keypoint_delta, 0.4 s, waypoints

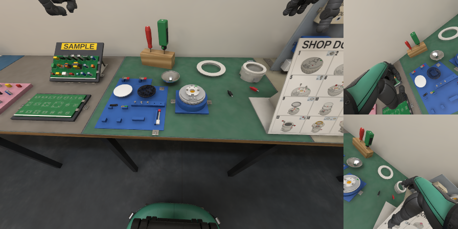R 293 82 338, 0 100 1, 5 -1 100, 96, tips 15 -12 123, 21 106 124, 4 106 125, -13 107 122, -28 104 102. L -246 79 364, 0 100 1, -5 1 -100, 6, tips 18 -32 107, 18 -62 108, 7 -43 74, -10 -40 66, -21 -39 60. Base. Head 3 37. Camera 1183, -1 78 62, 100 1 0

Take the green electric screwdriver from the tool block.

R497500502501501500501501500t500500500i500500500m500500500r500500500l500500500 L497502502501500496502500505t500500500i500500500m499500500r500500500l500500500 B540553500 E500499
